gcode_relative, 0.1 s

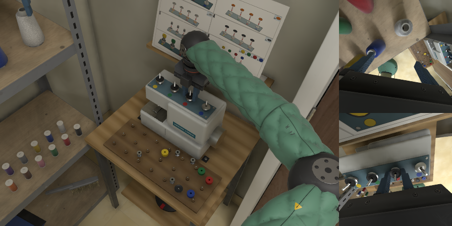R 874 -507 944, 1 0 -100, -66 -75 -1, 29. L 901 -9 1260, 0 0 -100, 0 -100 0, 110. Camera 178 -373 1715, 63 -6 -78, -7 -100 2

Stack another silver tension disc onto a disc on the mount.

T1 G91 G1 X0.0 Y0.0 Z0.0 A0.2 B0.2 C0.0 S22.4
